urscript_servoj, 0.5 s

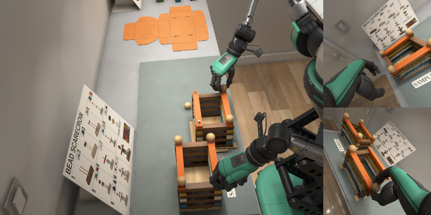R joints 152 46 -133 131 86 -43 56, 434 -76 1011, 0 1 -100, 88 47 0, 22, tips 15 27 124, 24 64 125, 7 64 125, -10 43 56, -22 42 51. L joints 140 89 -115 111 83 -71 24, 491 397 1049, 0 -1 -100, -100 1 0, 44, tips 15 -17 125, 24 -76 125, 6 -77 125, -10 -40 66, -22 -39 59. Torso joints 225. Base. Camera 624 979 1886, 4 -74 -67, -100 3 -10
servoj([2.6611, 0.7980, -2.3208, 2.2792, 1.5077, -0.7454, 0.9847]) # right
rq_move(197) # right
set_thumb([0.015, 0.027, 0.124]) # right
set_index([0.024, 0.064, 0.125]) # right
set_middle([0.007, 0.064, 0.125]) # right
set_ring([-0.010, 0.043, 0.056]) # right
set_little([-0.022, 0.042, 0.051]) # right
servoj([2.4498, 1.5504, -2.0070, 1.9422, 1.4535, -1.2400, 0.4122]) # left
rq_move(138) # left
set_thumb([0.015, -0.017, 0.125]) # left
set_index([0.024, -0.076, 0.125]) # left
set_middle([0.006, -0.077, 0.125]) # left
set_ring([-0.010, -0.040, 0.066]) # left
set_little([-0.022, -0.039, 0.059]) # left
set_torso([0.225])
set_base([0.000, 0.000, 0.0000])

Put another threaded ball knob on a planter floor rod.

servoj([2.5521, 0.4275, -2.1228, 2.1497, 1.5695, -1.4129, 2.1396]) # right
rq_move(237) # right
set_thumb([0.017, 0.041, 0.120]) # right
set_index([0.023, 0.057, 0.123]) # right
set_middle([0.006, 0.058, 0.123]) # right
set_little([-0.021, 0.042, 0.051]) # right
servoj([2.4497, 1.5496, -2.0069, 1.9412, 1.4541, -1.2396, 0.4120]) # left
set_thumb([0.015, -0.016, 0.124]) # left
set_ring([-0.010, -0.040, 0.065]) # left
set_little([-0.021, -0.039, 0.059]) # left
set_base([0.000, 0.000, 0.0001])
